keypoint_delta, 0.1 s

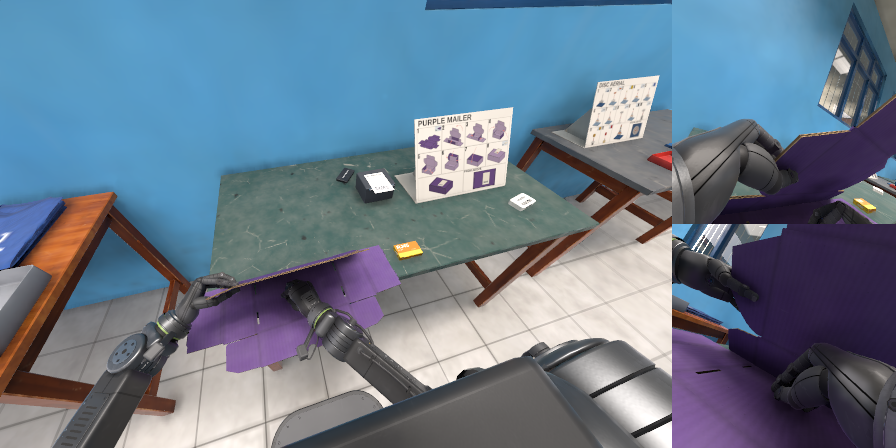R -135 578 268, -61 71 36, -35 -65 68, 0, tips 11 38 104, 19 42 106, 3 43 105, -11 44 101, -23 40 92. L -233 472 244, 91 21 35, 23 45 -87, 0, tips 12 -29 105, 17 -40 105, 3 -42 103, -12 -41 103, -23 -40 91. Base. Camera 1372, 0 74 68, 100 0 0

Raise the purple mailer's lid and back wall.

R500505502502504495498498501t502506498i499494498m500496499r500500500l500500500 L488485542507490485506499488t504482493i499505498m500501500r504512494l498500500 B500500500
